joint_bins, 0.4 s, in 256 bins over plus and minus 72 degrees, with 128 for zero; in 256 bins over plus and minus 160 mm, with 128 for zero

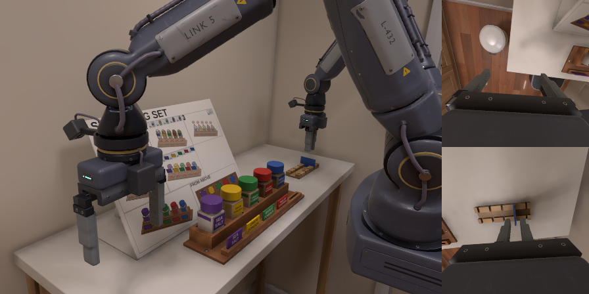R joints -6 30 -32 110 -5 36 -11, 407 -338 82, 0 0 -100, -11 -99 0, 20. L joints 8 28 -42 87 4 57 -46, 398 514 158, 0 0 -100, 0 -100 0, 110. Torso joints 576. Base. Camera 59 808 427, 51 -81 -29, -84 -54 3

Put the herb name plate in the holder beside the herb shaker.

129 129 129 127 128 128 127 46 128 128 128 128 128 128 128 255 128 128 128 128
